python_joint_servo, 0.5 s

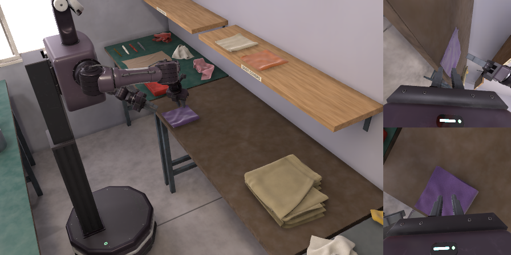R joints 86 14 -112 81 -52 -9 120, 543 12 75, 24 17 -96, 60 -80 0, 22. L joints 30 62 -96 109 29 -4 -43, 419 107 41, 67 -62 -41, 30 -27 91, 20. Torso joints 767. Base. Camera -120 -1565 1176, 33 73 -59, 89 -46 -7
right.servo_j([1.502, 0.242, -1.949, 1.411, -0.910, -0.163, 2.091])
right.gripper.move(0.022)
left.servo_j([0.528, 1.077, -1.682, 1.902, 0.498, -0.076, -0.749])
left.gripper.move(0.020)
torso.move(0.767)
base.move(0.000, 0.000, 0.000)

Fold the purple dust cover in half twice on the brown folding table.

right.servo_j([1.466, 0.337, -1.911, 1.516, -1.004, -0.248, 2.416])
right.gripper.move(0.032)
left.servo_j([0.529, 1.078, -1.681, 1.904, 0.497, -0.076, -0.749])
